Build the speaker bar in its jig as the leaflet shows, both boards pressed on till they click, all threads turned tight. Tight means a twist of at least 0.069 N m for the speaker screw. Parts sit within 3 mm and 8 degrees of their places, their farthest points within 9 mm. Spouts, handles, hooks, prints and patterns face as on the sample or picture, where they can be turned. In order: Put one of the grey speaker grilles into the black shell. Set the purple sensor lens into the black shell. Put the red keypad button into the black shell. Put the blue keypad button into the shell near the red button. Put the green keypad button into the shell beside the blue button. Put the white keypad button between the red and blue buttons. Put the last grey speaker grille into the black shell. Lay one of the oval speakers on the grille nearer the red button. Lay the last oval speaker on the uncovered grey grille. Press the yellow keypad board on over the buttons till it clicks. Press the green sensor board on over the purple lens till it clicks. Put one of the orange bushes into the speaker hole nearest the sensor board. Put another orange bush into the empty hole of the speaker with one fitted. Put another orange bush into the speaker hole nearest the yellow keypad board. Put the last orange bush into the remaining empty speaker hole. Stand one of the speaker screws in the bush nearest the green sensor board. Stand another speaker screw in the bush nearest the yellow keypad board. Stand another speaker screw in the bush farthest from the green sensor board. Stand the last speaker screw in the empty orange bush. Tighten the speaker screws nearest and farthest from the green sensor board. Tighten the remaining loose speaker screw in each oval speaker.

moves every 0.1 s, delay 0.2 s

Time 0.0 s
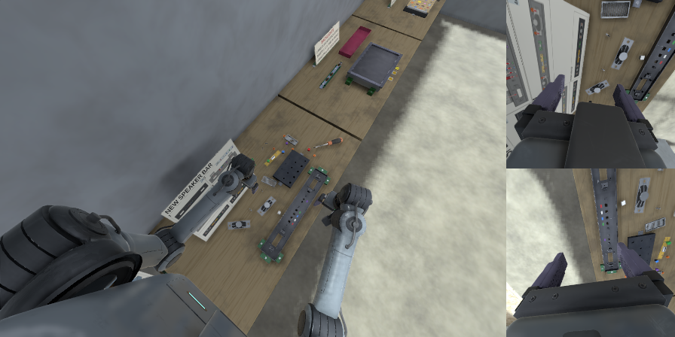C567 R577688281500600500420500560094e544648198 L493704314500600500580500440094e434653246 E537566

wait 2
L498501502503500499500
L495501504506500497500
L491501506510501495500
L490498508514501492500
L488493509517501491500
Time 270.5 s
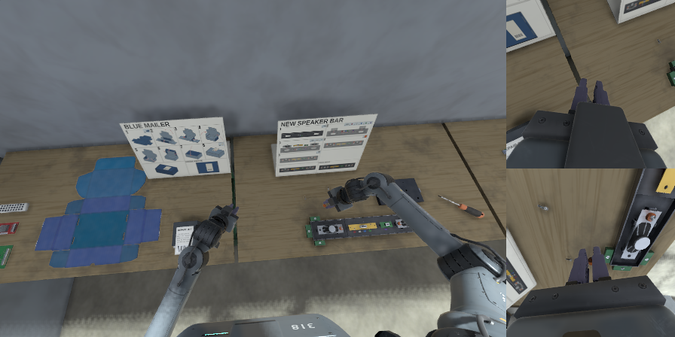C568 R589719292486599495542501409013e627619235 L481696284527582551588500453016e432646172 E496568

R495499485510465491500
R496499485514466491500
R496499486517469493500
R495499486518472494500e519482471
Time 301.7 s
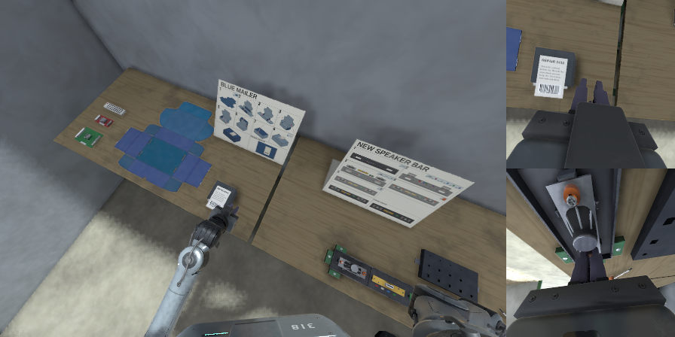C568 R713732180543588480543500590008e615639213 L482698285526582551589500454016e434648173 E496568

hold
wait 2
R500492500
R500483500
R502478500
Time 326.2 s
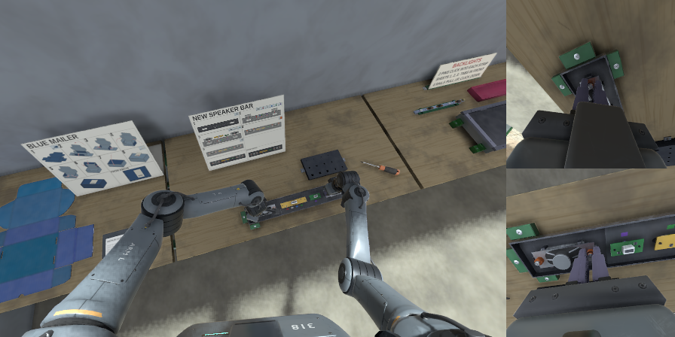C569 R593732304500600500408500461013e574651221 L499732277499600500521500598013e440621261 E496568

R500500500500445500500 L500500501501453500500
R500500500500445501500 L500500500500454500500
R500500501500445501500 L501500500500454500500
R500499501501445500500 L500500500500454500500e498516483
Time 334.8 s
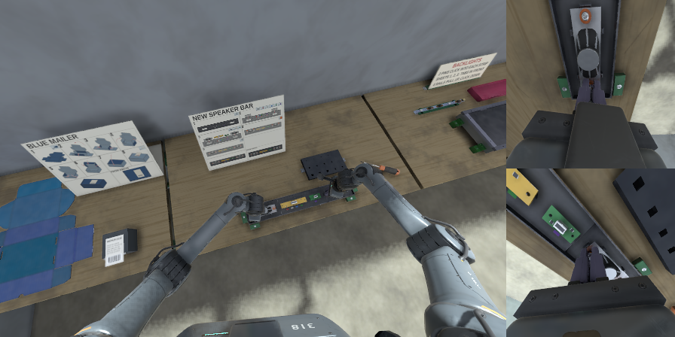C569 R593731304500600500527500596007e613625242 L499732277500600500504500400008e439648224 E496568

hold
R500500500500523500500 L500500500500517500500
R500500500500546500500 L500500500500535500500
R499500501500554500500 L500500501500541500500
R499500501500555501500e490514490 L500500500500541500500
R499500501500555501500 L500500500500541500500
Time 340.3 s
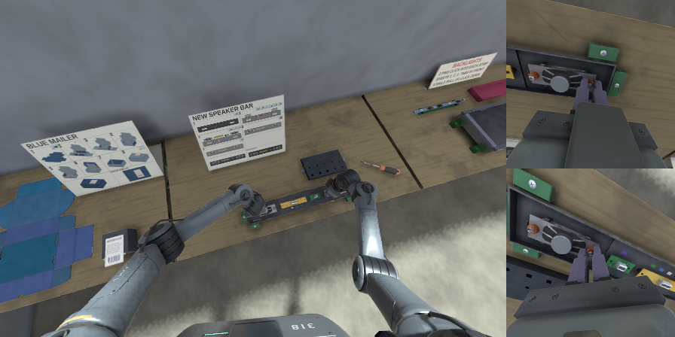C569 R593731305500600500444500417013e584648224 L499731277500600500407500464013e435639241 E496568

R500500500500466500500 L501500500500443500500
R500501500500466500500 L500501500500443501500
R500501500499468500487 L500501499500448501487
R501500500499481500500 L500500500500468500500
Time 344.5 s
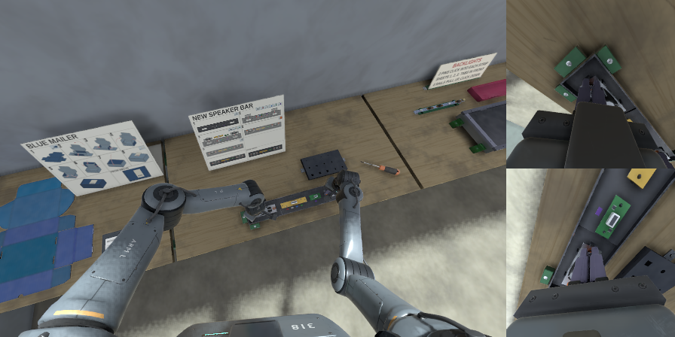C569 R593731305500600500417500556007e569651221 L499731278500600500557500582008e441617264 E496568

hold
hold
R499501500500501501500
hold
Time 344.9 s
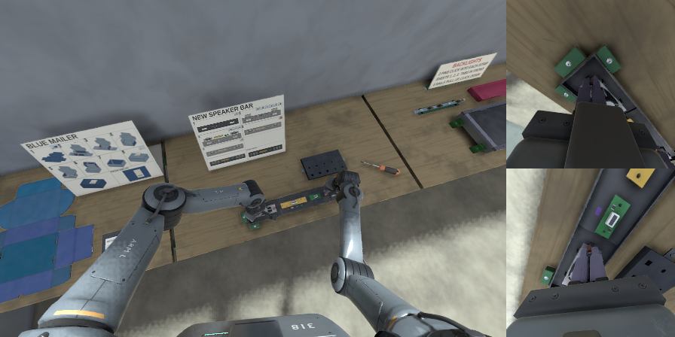C569 R593731305501600500418500557007e569651221 L499731278500600500558500582008e441617264 E496568

hold
R499501500500500500510 L501501499500499499510
R499501500500500500509 L501501499500499499509
hold
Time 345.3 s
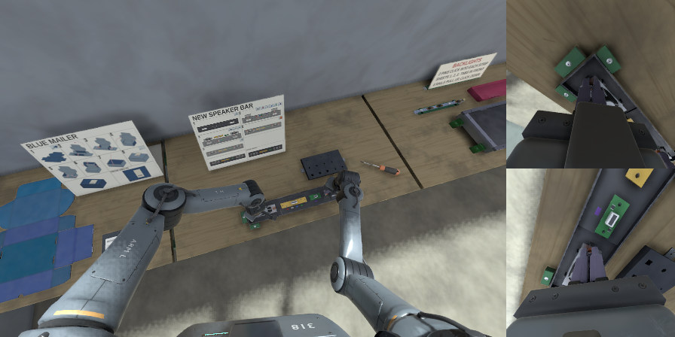C569 R593731305500600500419500558007e568651221 L499731278500600500558500581008e441617264 E496568

hold
hold
hold
L502499499500500500500
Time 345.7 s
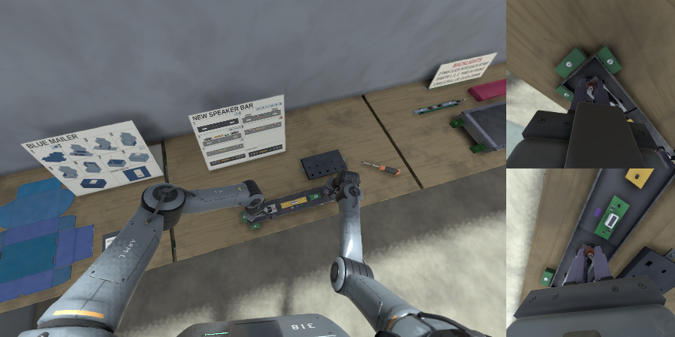C568 R598728310500600500420500560016e571648227 L503728284500600500559500581017e445614272 E496568

hold
L501500500
hold
hold
R500494499 L500493500
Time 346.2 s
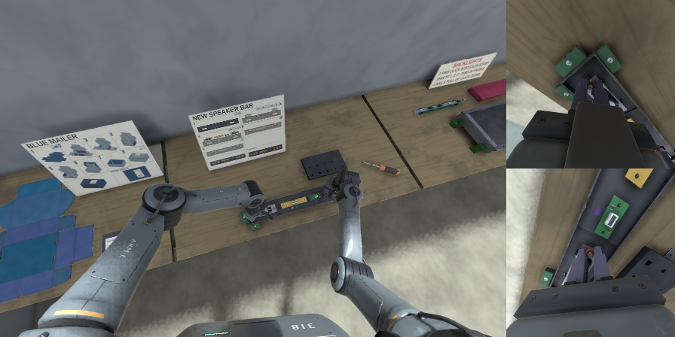C568 R598728310500600500420500560016e571648227 L503728284500600500559500581017e445614272 E496568

R500487500 L500487500
R500485500 L500485501
R500486500 L500486500
R500491500 L500491500
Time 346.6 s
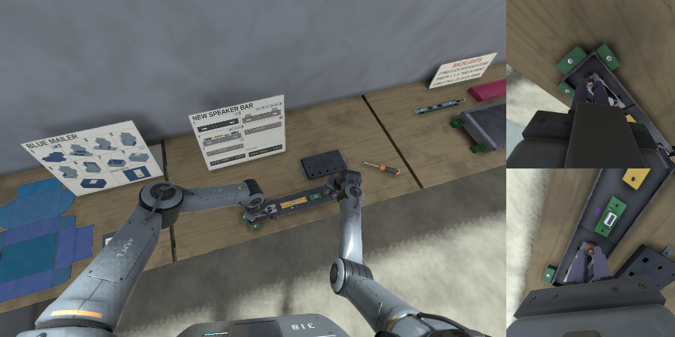C568 R598724310500600500420500560016e571648226 L503725284500600500559500581017e444612273 E496568

hold
hold
hold
B500500499
B504501491
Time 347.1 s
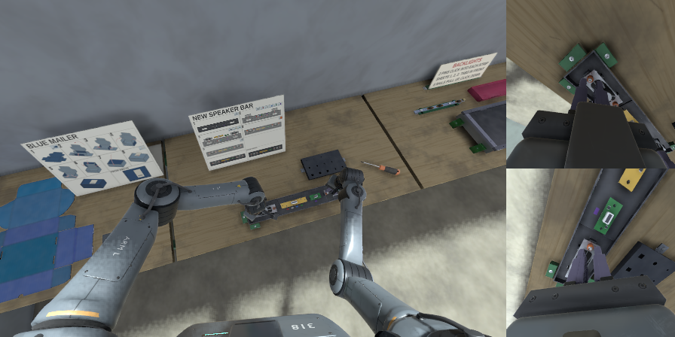C568 R598721310500600500420500560016e571648225 L503721284500600500559500581017e442610274 E496568

B510504476
B516506459
B521507446
R501500500 B525508438
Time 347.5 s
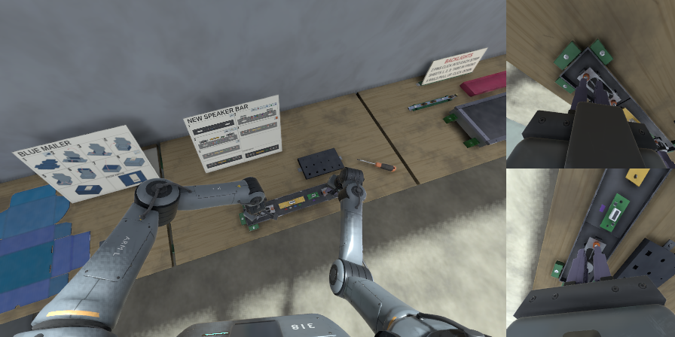C568 R596723310500600500419500559016e569649226 L502723284500600500559500581017e441612275 E496568

B527509434
B527509435
B524508440
B519507451
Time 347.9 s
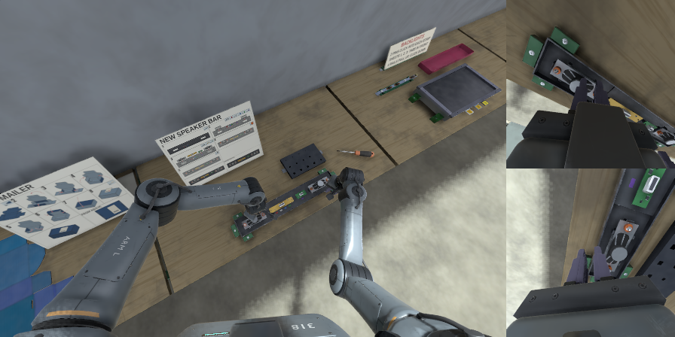C568 R596726307500600500421500562016e567653223 L501726284500600500561500579017e438615272 E496568

B513505466
B507502482
hold
hold
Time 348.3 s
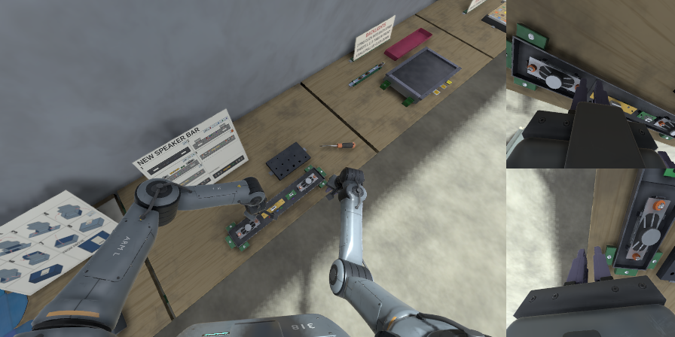C568 R599726304500600500420500559016e571653220 L504727279500600500559500581017e443616268 E496568

hold
hold
hold
hold
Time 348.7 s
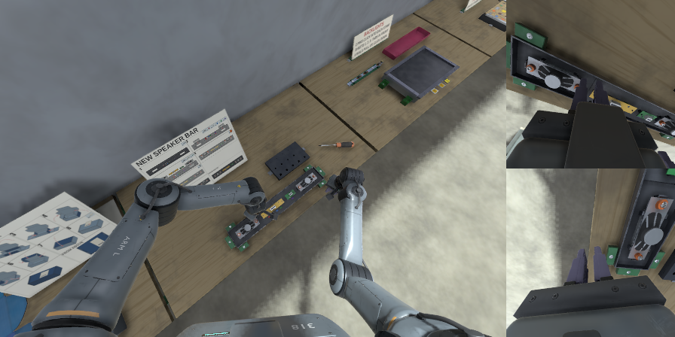C568 R596725309500600500419500559016e570652225 L502725283500600500558500581017e441614273 E496568

R500500500500497500500 L500500500500496500500
R499500502500479500500 L500500499500477500500
R498500503500460500500 L500500498500457500500
R498499504500451500500 L501500497500448500500
R498499504500450500500 L500500498500446500500
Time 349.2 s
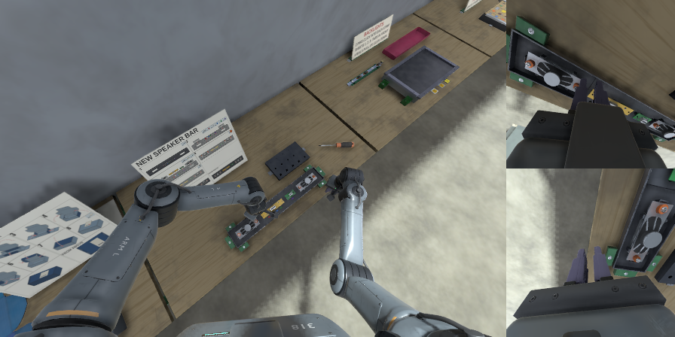C568 R598726304500600500412500548016e572653220 L504727278500600500546500589017e442617268 E496568

R498500505500450500500 L500500498500446500500
R497500505500450500500 L500500498500446500500
R495500509500450500500 L500500498500446500500
R491500514500450501500 L501500497500446500500
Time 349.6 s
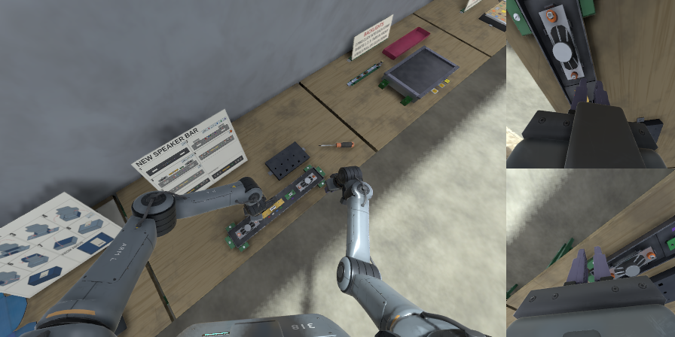C568 R595725312501600500403501474016e576651227 L502725282500600500468500595017e437623266 E496568

R490500516500451501500 L501500496500446501500
R490499516500451500500 L501501494500446501500
R491500515500450500500 L502501492500446500500e499519477
R491500515500450500500 L502500493500446500500e499519476
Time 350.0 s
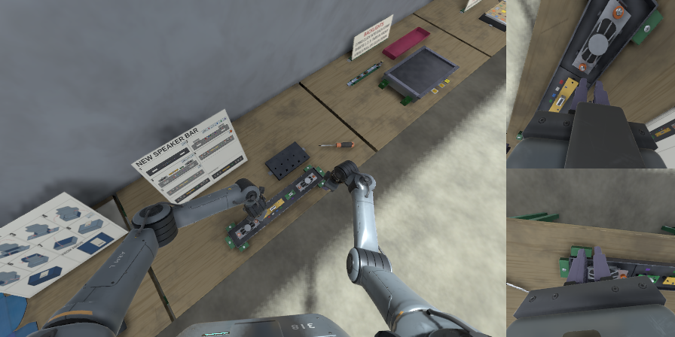C568 R592725317500600500449500414016e583648234 L502725281500600500408500540017e435630259 E496568

R491500515500451500500 L501500493500446500500e500518476
R491500515500451500500 L502500493500446500500
R491499514500450501500 L502500492500447500500
R491499514499450501500 L502500493500447500500
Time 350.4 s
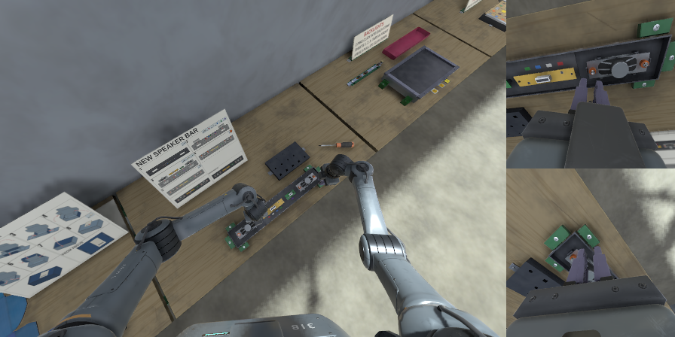C568 R588725324501600500522500403016e591641245 L503725278500600500408500460017e435638249 E496568

R492500514500450500500 L501502495500446500500
R491500513500450500500e499486520 L500503498500446501500
R495502508500450500500 L501503498500446501500
R497503505500450500500 L502502499500446500500
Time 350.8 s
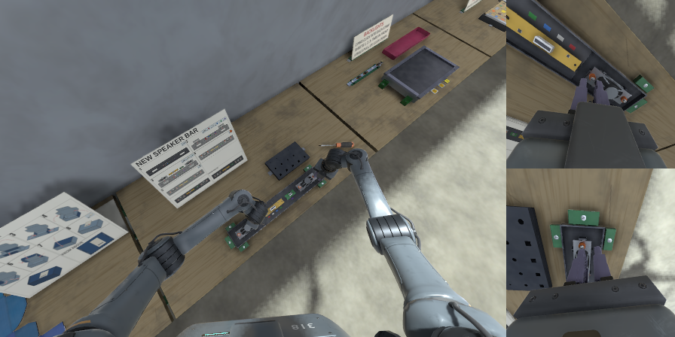C568 R584725329500600500578500438016e594633257 L504725275500600500457500410017e437645238 E496568

R499503503500450500500 L501503499501447500500
R498504502500450500500 L500503499501447500500
R499504502500450500500 L500503499500446500500
R499504502500454500500 L500502499500450500500
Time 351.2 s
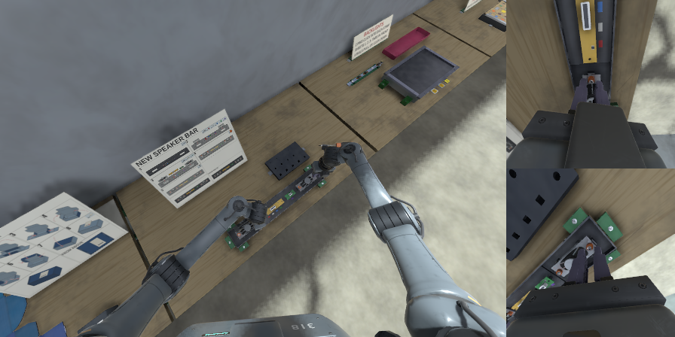C568 R585727327500600500600500509016e596629258 L506728270500600499537499407017e442651221 E496568

R499502502500471500500 L500501500501470500500
L500500500501490500500
hold
hold
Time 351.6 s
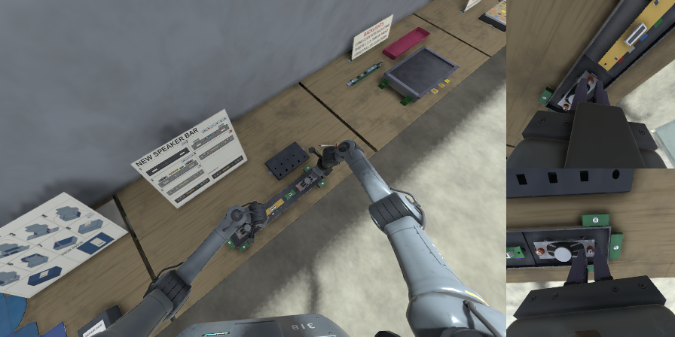C568 R582728333501600500568499573016e594624267 L504728274500600500592500460017e442652216 E496568

R500501500500496500500 L501506500500497500500
R500502500500491500500 L501510500500493500500
R500503500500484501500 L500510500
R500504499500479501500 L500507500
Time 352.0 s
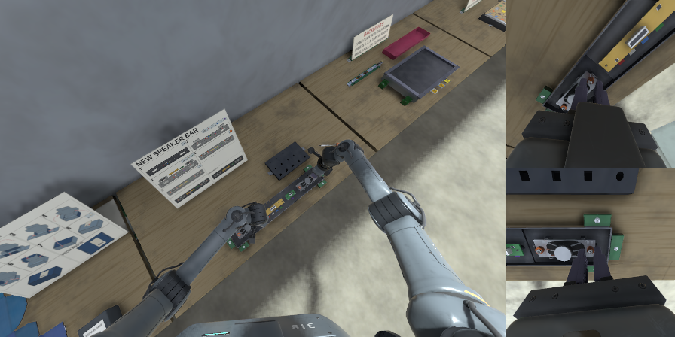C568 R584729328500600500566500575016e596625262 L506730269500600500593500463017e444653212 E496568

R500505499500481500500e497495506 L500503500500500500500
R500505499500487500500e496494508 L500501500
R499505500500494500500e496496506
R500505500500498500484e496498504 L500500500500500500484
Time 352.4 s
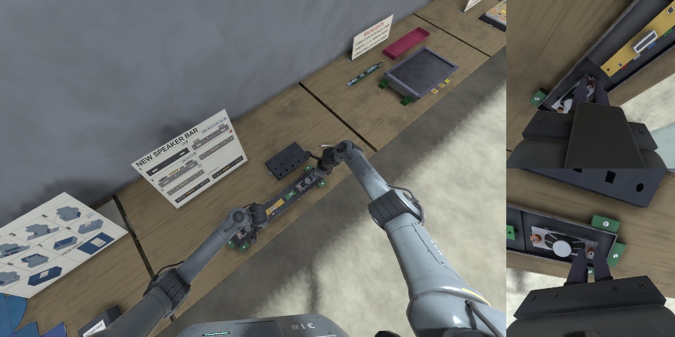C568 R584731327499600500547500588016e595624264 L506733269500600500594500467017e443653213 E496568

hold
hold
hold
hold
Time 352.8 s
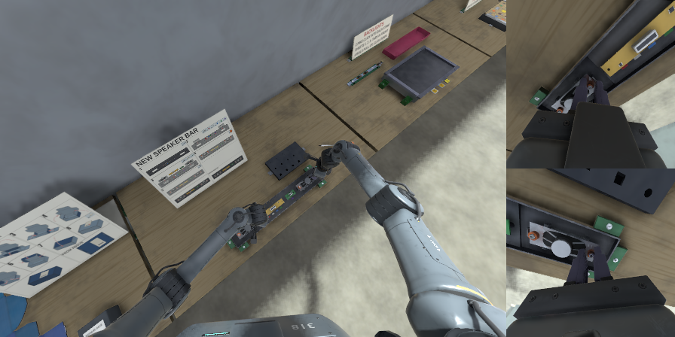C568 R581731333499600500538500593016e591621271 L504732274500600500595500468016e441652218 E496568

hold
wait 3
R500500500500525500500 L500500500500520500500
R500500500499549500500 L500500500500541500500
R499500500499557500500 L500500500500548500500
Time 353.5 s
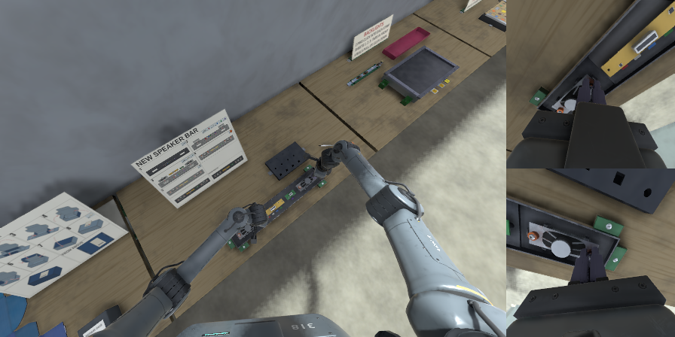C568 R584733328499600500539500592008e593622266 L506733269500600500595500467008e443653213 E496568

R499500500500558500500 L500500500500548500500
R499500500500558500500 L500500500500548500500
R499500500500558500500 L500500501500548500500
R498500500500558500500 L500500501500548500500e495488531
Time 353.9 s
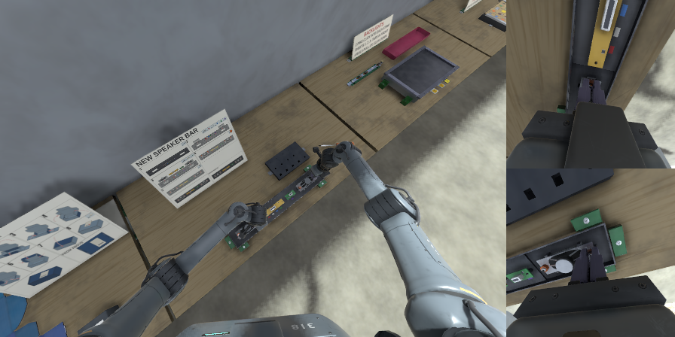C568 R584733327500600500593500536008e593625263 L506733269500600500554500416008e441651221 E496568

R499500500500558500500 L500500501500548500500
R498500500500558501500 L500500501500549500500
R498501500500558501500 L501500501500549500500
R498501500500558501500 L501500501500548500500
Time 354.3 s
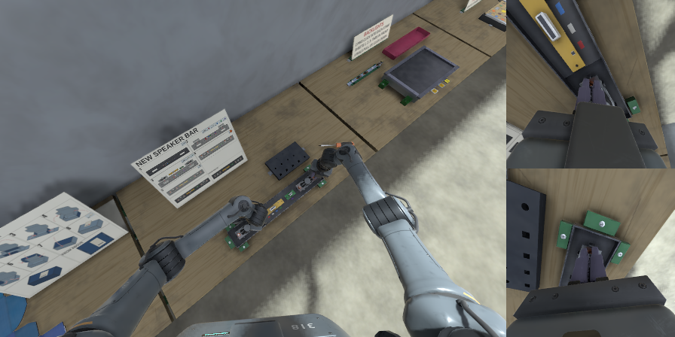C568 R582731333500600500592500461008e590628265 L504732274500600500494500400008e437645238 E496568

R498501500500557500500 L501500501500548499500
R498501501500558500500 L501500502500548499500
R498501501500558501500 L501500502500548500500
R498501501500558501500 L501500502501548500500
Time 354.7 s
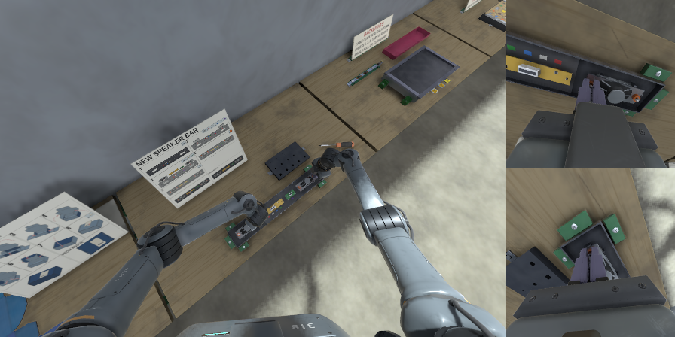C568 R582731333500600500517500401008e588632261 L504732273500600500422500437008e436639248 E496568

R498501501500558500500 L501500502501548499500
R498501501501557500500 L501500502500548499500
R498501502501557500500 L501501502500549500500
R498501502501558501500 L501501502501549500500
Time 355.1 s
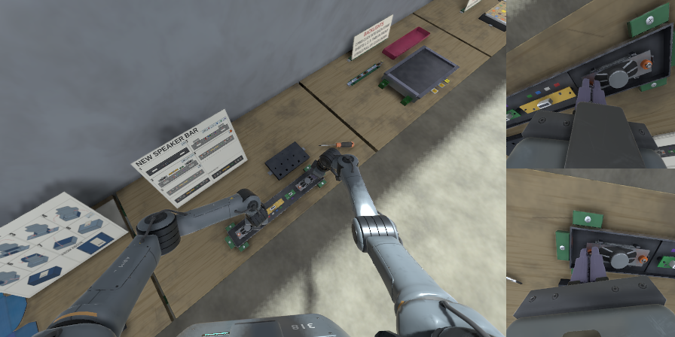C568 R582731333500600499434500425008e584638255 L504732274500600500400500505008e436633257 E496568

R498501501501558501500 L501501501500548499500
R498501501500558500500 L501501501500548499500
R499501501500558500500 L501501501500548500500
R499501501501558500500 L501501501500548500500
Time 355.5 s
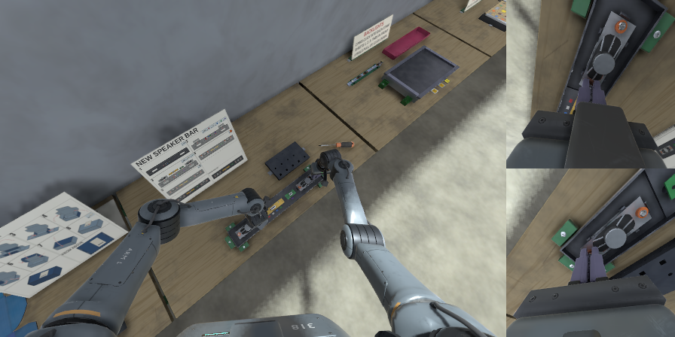C568 R582731333500600500400500503008e577642250 L504732274500600500429500571008e439626264 E496568

R499501501501554500510 L501501501500545500510
R499501500500533501505 L501501500500528500505
R499501500500511501500 L501501500500510500500
hold
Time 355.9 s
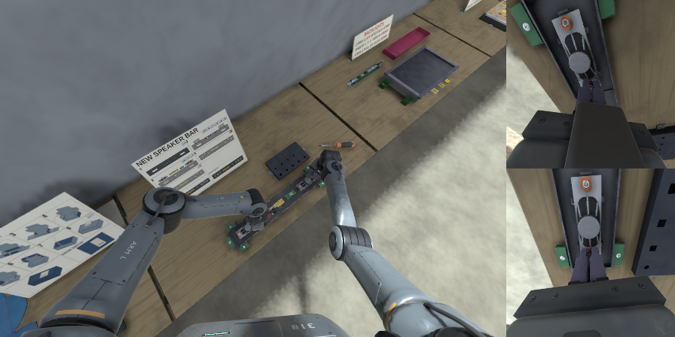C568 R582731333500600500437500577008e569644249 L504732274500600500492500600008e443619270 E496568

hold
hold
hold
hold
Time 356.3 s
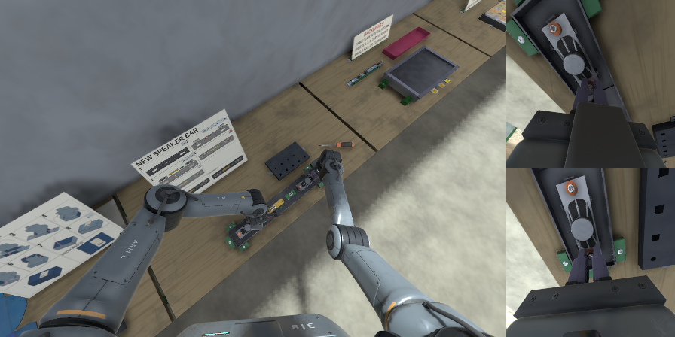C568 R581732333499600500445500583013e568644250 L504732274499600500501500600013e444618270 E496568

R501499501500477500500 L501500499500481499500
R501499500500454500500 L501500499500461499500
R501499499500449500500 L501500499500457500500
R500500500500469500500 L501500500500474500500
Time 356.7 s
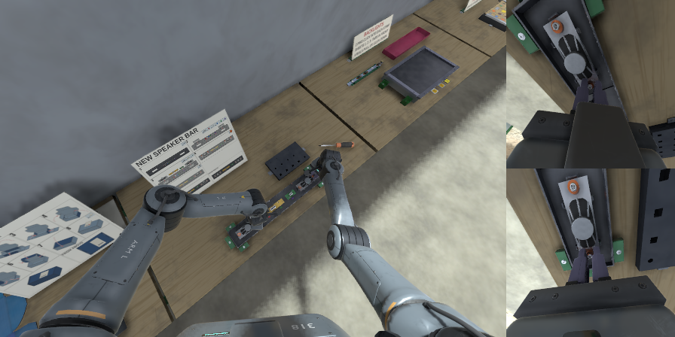C568 R581732333499600500441500581013e569644250 L504732274500600500498500600013e443619270 E496568

hold
hold
hold
R500500500500476500500 L500500500500480500500
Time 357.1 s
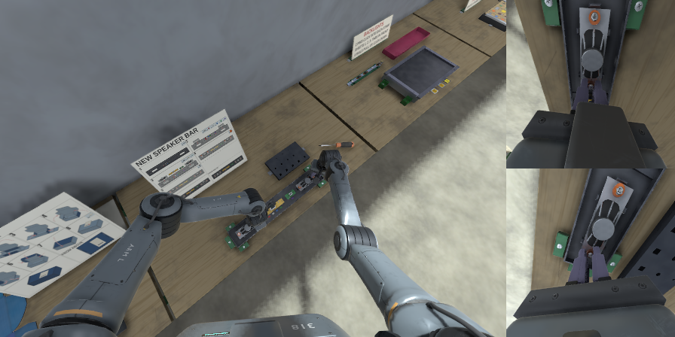C568 R582731333500600500407500535013e573643250 L504732274500600500451500587013e440623267 E496568

R500500500501451500500 L500499500500460500500
R501500500501443500500 L499500499500453500500
R500500499500443500500 L500500500500452500500
R500499500500443500500 L500500500500453501500
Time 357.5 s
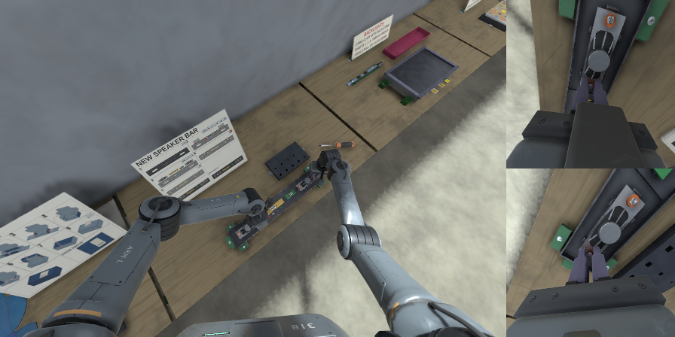C568 R582731333500600500400500500013e576643250 L504731274500600500428500569013e439626264 E496568

R500500501500443500500 L500500500500453501500
R501500500499443500500 L500500500500453500500
R500500500499443500500 L500501500500453500500
R500500501500443500500 L500501500500453500500
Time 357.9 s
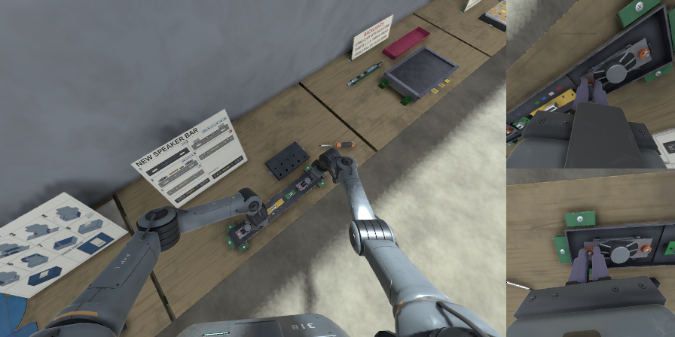C568 R582731333500600501436501423013e584638254 L504731274500600500400500504013e437632257 E496568

R500500500500443500500 L500500499500452500500
R500500500499443500500 L499500500500452500500
R500500500499443500500 L500500500500453500500
R500499501500444501500 L500500500500453500500
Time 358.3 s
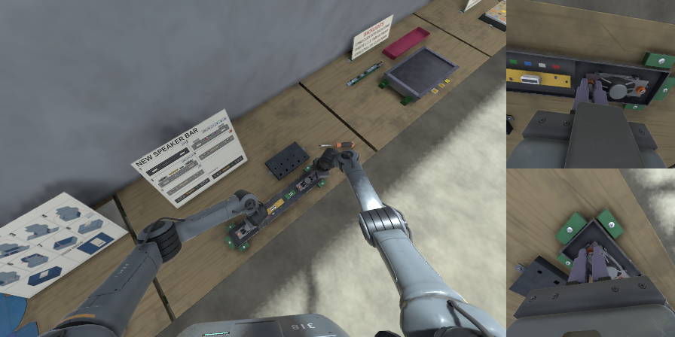C568 R582731333501600500518500402013e589632261 L504731274500600500423500437013e436638249 E496568

R500500500500443501500 L501500499500453500500
R499500499500443500500 L501500500500453500500
R499499500500443500500 L500500501500453501500
R500500500500443500500 L500500500500453501500
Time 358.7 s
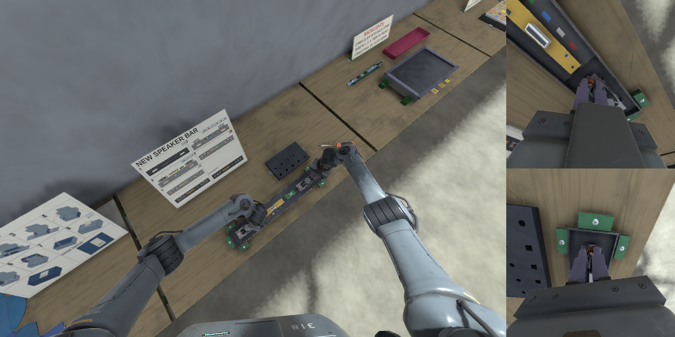C568 R582731333500600500587500451013e590627266 L504731274501600499484500401013e436644240 E496568

R500500500500443500500 L501500500501453500500
R500500500500442500500e500494505 L500501500501453500500
R500500500500443500500 L500500500500453500500
R500500500500443500500 L500500500500454500500
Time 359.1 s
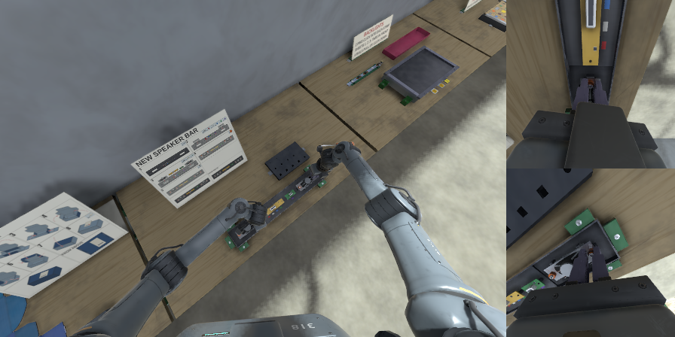C568 R581731333500600500594500535013e591623270 L504731274500600500554500416013e439649228 E496568

R500500500500446500487 L500501500501457500487
R500501500500467500500 L500501500501473500500
R500500500500489500500 L500500500500491500500
hold
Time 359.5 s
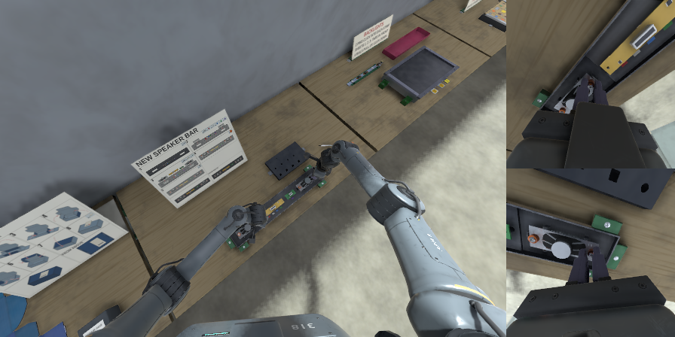C568 R584733327500600500544500590013e594621267 L506733269500600500593500462013e443653214 E496568

hold
hold
hold
hold
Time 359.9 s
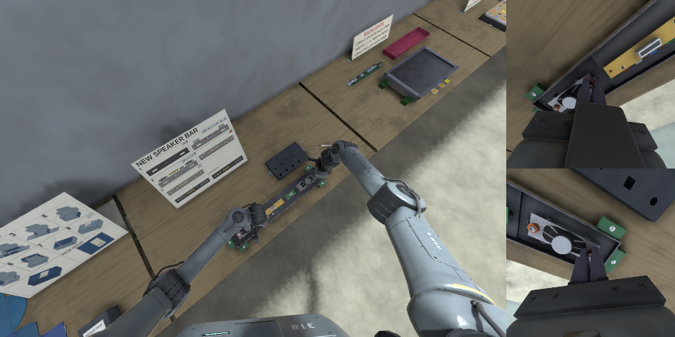C568 R584733327500600500526500597008e594621267 L506733269500600500597500477008e443653213 E496568

R500500500500524500500 L500500500500519500500
R499501500500549500500 L500500500500538500500
R499501500500557500500 L500500500500544500500
R499501500500558500500 L500500500500544500500
R499501500500558501500 L500500500500544500500
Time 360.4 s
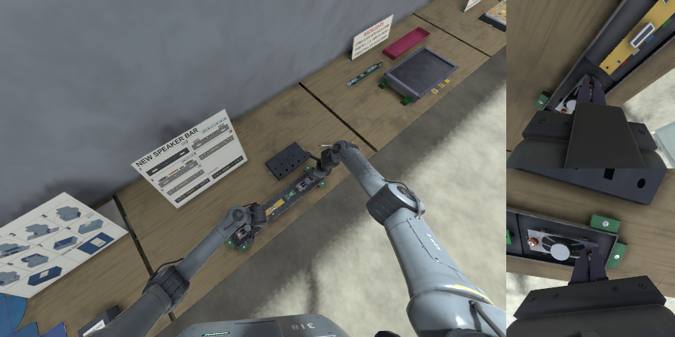C568 R584733327500600500559500581008e593622266 L506733269500600500587500451008e442652216 E496568

R499501500500558501500 L500500501500544500500
R499501500500558500500 L500500501500545500500
R499501500500558500500 L500500501500545500500
R499501500500558500500 L500500500500544500500
